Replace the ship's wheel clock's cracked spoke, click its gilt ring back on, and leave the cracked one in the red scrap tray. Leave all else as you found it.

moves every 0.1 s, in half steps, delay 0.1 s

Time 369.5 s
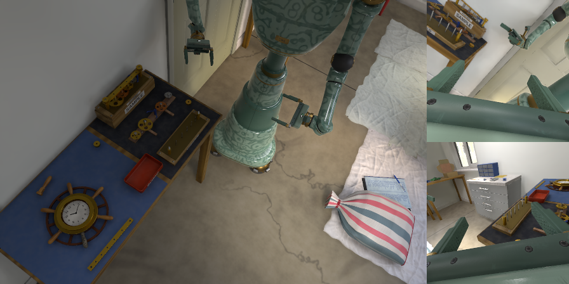C561 R517799517510507401401490490110e502726591 L608805466412507546539457581110e668754494

hold
L499498498
L500496491497498499500
L498494479493496499500
L496490463490494498500e510496485
L492484447485494497500e515494478
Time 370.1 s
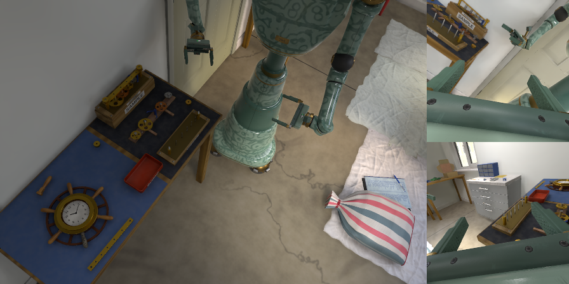C561 R517799517510507401401490490110e502726591 L608805464411508545538458583110e668754494

L492480434480492497500e519492476
L487474425478488496500e521492475
L484464415473486496500e526488472
L480456413469484496500e530486471
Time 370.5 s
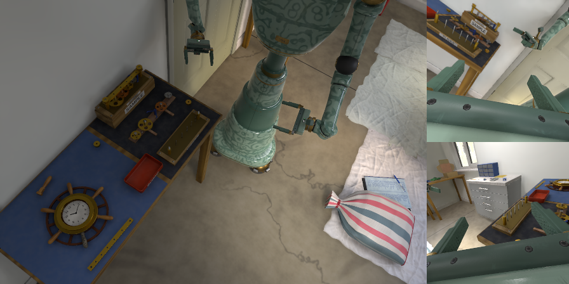C561 R517799517510507401401490490110e502726591 L606800450409516538531469590110e672753488

L479450409465484498500e532482467
L475444411463484499500e535480463
L472436413461482498500e539476463
L470430419459482499500e542472464
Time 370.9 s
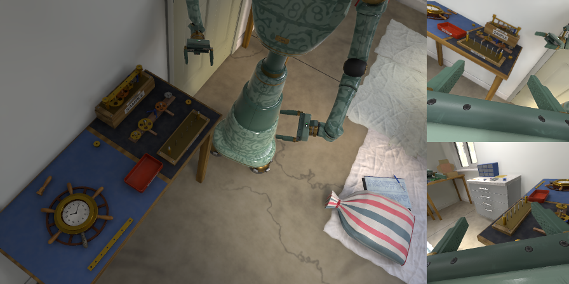C561 R517799517510507401401491490110e502726591 L601790431406526522521492598110e678749481

L471428429458482502500e544470463
L471428441459482504500e546466464
L475430454461482503500e547462466
L479432466462480502500e549458469
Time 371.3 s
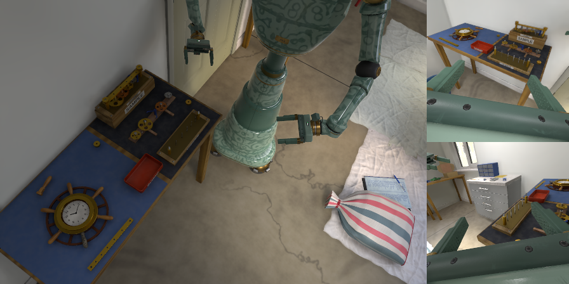C561 R517799517510507401401490490110e502726591 L595775415404529501508522597110e687742473

L485438481468480504500e550456471
L492444493475480504500e548454472
L499454503482480505500e548450472
L508464514494478506500e546448475
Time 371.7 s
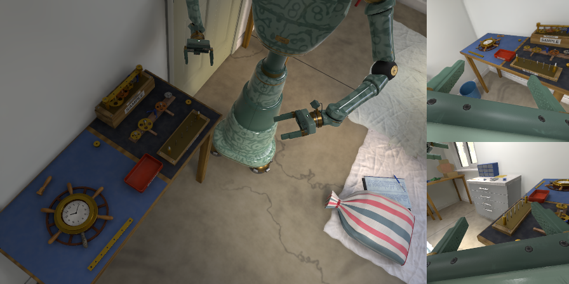C561 R517799517510507401401491490110e502726591 L591761410405526481494545589110e698733466

L519476522507476505500
L529490530520472503500
L542506532530470500500
L557520531536466499500
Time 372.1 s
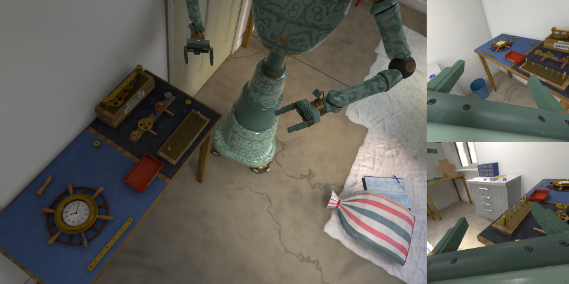C561 R517799517510507401401490490110e502726591 L594756415409524465477542588110e708721461

L569532531539464497500
L576538532537464494500e533458503
L583540532536462490500e531452499
L586538529533462489500e528456501
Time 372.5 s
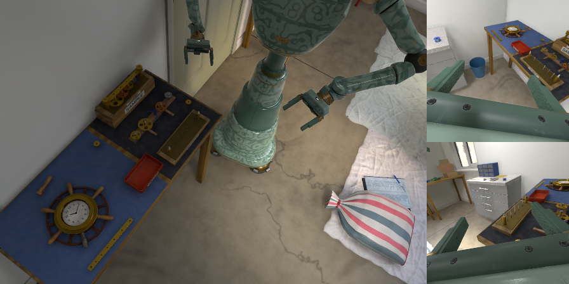C561 R517799517510507401401490490110e502726591 L608762422421537451455518587110e716710460

L583538528530464488500e526466506
L576532527526468489500e522472507
L566526526522474490500e517476507
L555520523516478491500e515482508
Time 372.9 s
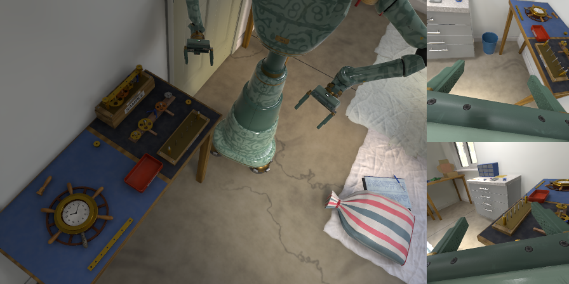C561 R517799517510507401401490490110e502726591 L626770428439554443434504575110e721702462

L542514518512482493500e510488506
L526510511509488495500e505492502
L512504505
hold
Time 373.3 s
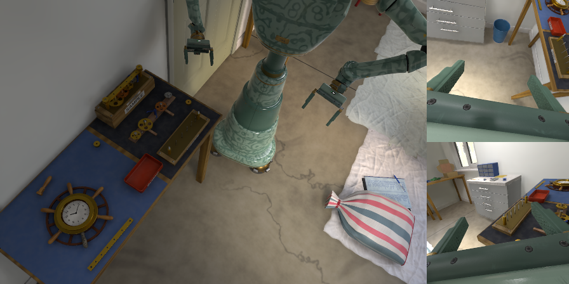C561 R517799517510507401401490490110e502726591 L635773433449563441424500565110e724699463

hold
R508496494500498500460 L497500499500500500460
R517494484500496500460 L496500500500500500460
R534488466500492500460 L496498500500502500460
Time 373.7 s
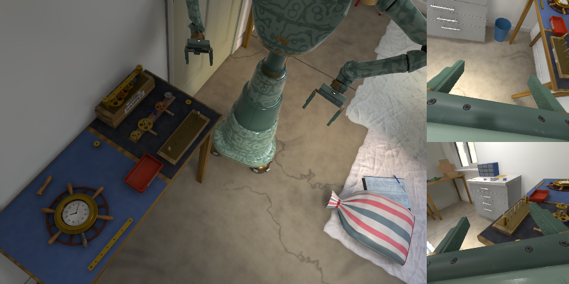C561 R518799516510507401401490489089e502726591 L636774433450563441424500565104e724699463

R552484449498490501462 L497498499500502500460
R567478435498486501500 L499500498500500500460
R575476428497484499500 L500500500500500500466
R576476425499482498500
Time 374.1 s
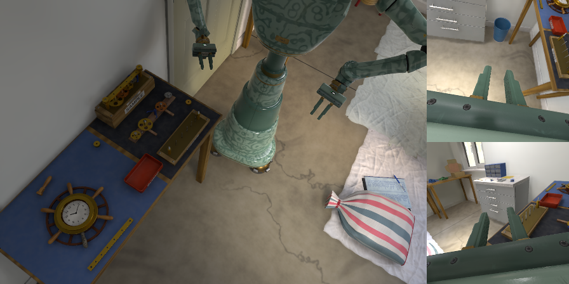C561 R528796506517506402402490482032e502727589 L635773433449563442424500565024e723699462

R577474424500482500500
R577474424498482501500
R577474424498482501500
R577474424498482501500
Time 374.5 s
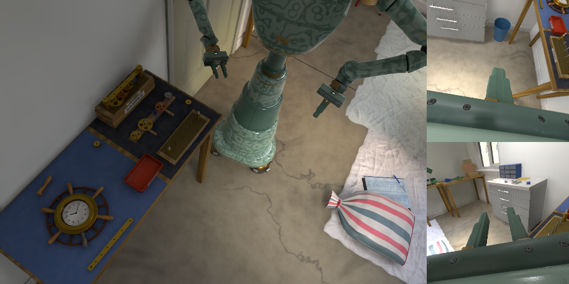C561 R545791490529505405405490470032e503732582 L635773433449563442424500566000e723699463

R577476424500482500500
R578476426500482500500
R577476427500482500500
R577474424498482501500
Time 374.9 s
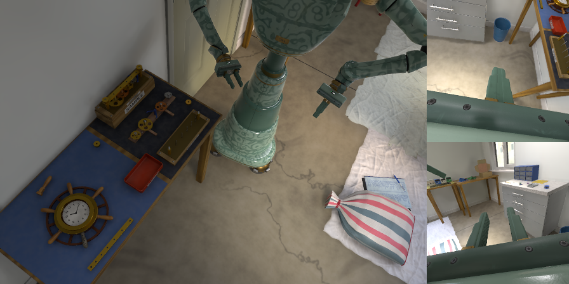C561 R562785474541504409410489458032e507738571 L635773433449563442424500566000e723699463

R576476425501482502500
R579480431506482503500
R581482431511482508500
R585484434517480511500
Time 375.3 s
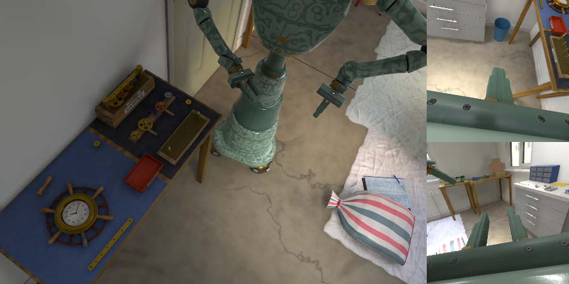C561 R578780458553505415416488447032e512742556 L635773433449563442424500566000e723699462

R584488437522480515500
R585490438526480518500
R588488439526480518500e576520439
R587490442526480518500e579510428
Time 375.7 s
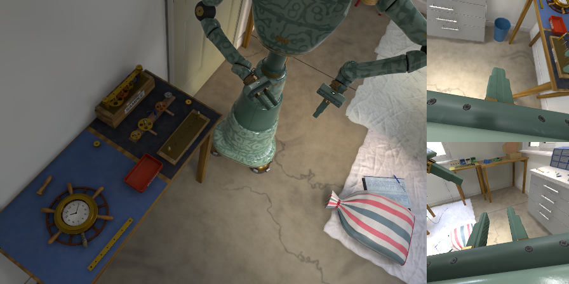C561 R597778444563523426426489434032e521745541 L635773433449563442424500566000e723699462

R585490443526480518500
R583490439527480520500
R581490440527480520500
R574490447523482517500
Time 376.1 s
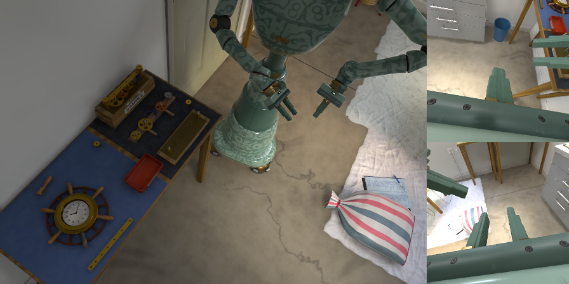C561 R616775431569544442438494422032e536743522 L635773433449563442424500566000e723699462

R563490457519486515500
R544492472515490510500
R524494485508494507500
R508498494
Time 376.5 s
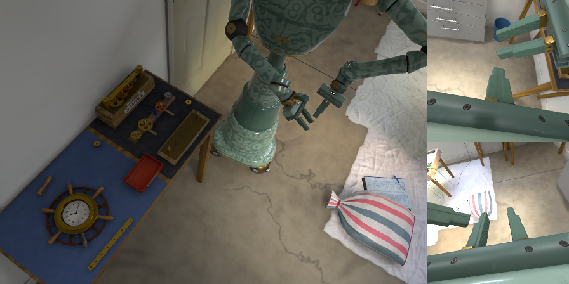C561 R630774422569558457448500415032e551732505 L635774432449563442424500566000e723699462

hold
hold
hold
hold
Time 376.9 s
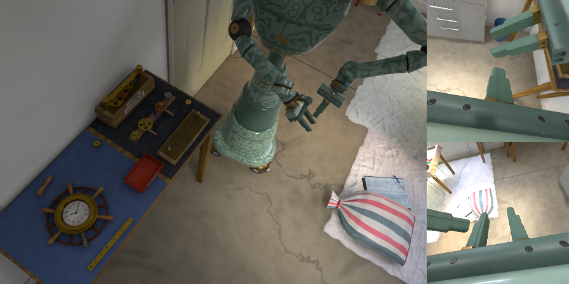C561 R631773421569560459449500414032e553730503 L635773433449563442424500566000e723699462

B501502496
B503506489
B506511481
B508516473
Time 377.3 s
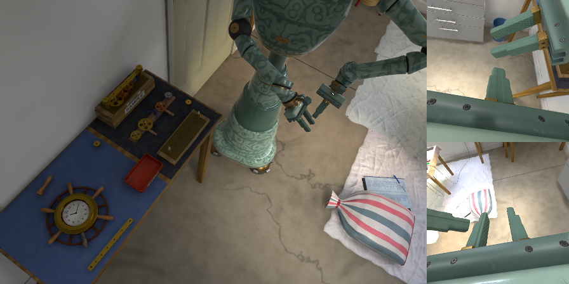C561 R629773420568560457447500415032e553730503 L633773431448563443426500567000e723699460

B510521465
B513525457
B515528450
B517532444
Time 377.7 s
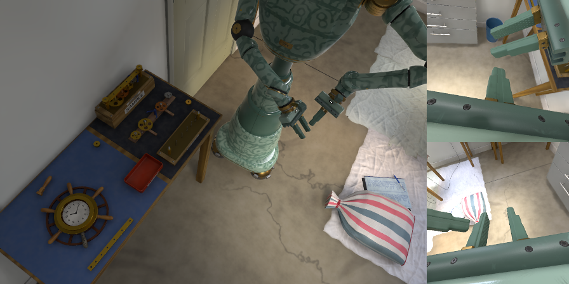C561 R622773410563560450438500422032e555730502 L628773421442563449434500575000e720699442

B519535438
B521538433
B523541428
B524543425
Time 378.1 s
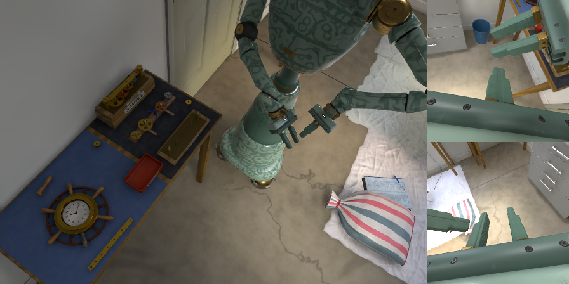C561 R607773397552560439424500435032e559730500 L615773407433563461449500586000e710699411

B525544422
B527546418
B528547416
B527547415
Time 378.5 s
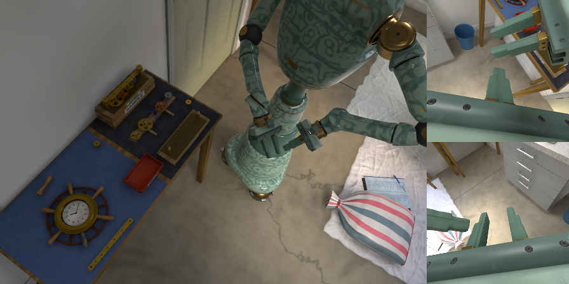C561 R586773385536560429411500455032e563730496 L595773392426563478471500596000e690699375

B527548414
B527547417
B527547418
B526545419
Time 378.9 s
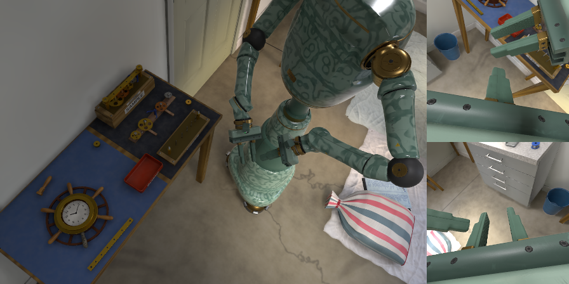C561 R560773377517560422402500478032e566730491 L572773382423563497496500600000e658699342

B524543423
B523541428
B521539432
B520536437
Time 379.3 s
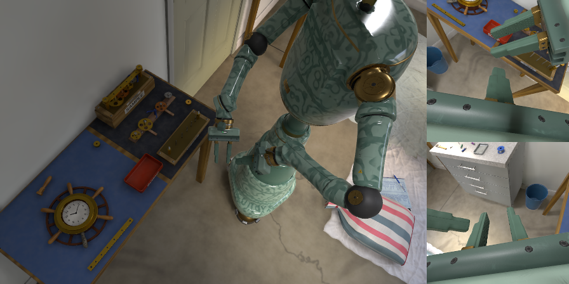C561 R536773377499560420400500501032e568730486 L548774379424563514518500598000e623699320

B518533442
B516529448
B513525455
B511521463
